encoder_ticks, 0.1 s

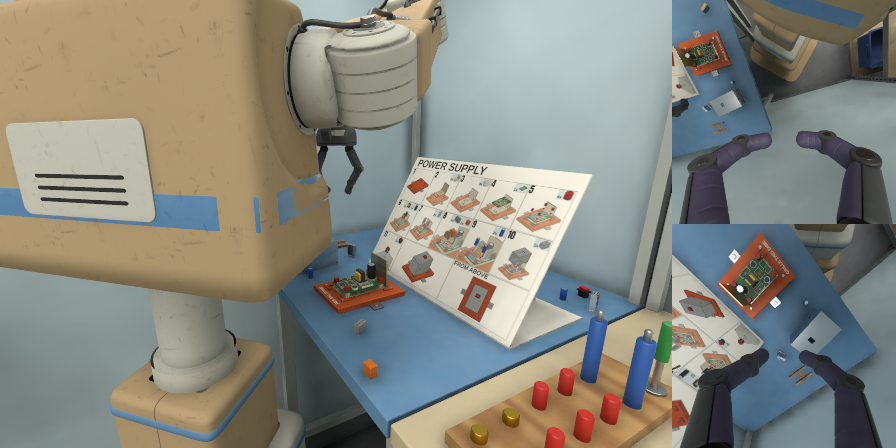R joints 116 9 -100 90 -84 24 80, 392 -115 210, 0 0 -100, 0 100 0, 34, tips 0 -25 146, 0 25 147. L joints 149 17 -95 108 -84 57 123, 264 140 380, 0 0 -100, -51 86 0, 25, tips 0 21 130, 0 -20 130. Torso joints 537. Base. Camera -386 -371 350, 91 31 -27, 31 -95 -3
3364,2150,906,3069,1093,2326,2956,34,0,-25,146,0,25,147,3746,2243,972,3281,1093,2696,3443,25,0,21,130,0,-20,130,537,0,0,2048

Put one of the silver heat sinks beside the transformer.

3361,2149,904,3067,1095,2324,2956,35,0,-26,146,0,26,147,3741,2244,975,3287,1096,2692,3450,24,0,22,130,0,-21,131,538,0,0,2048
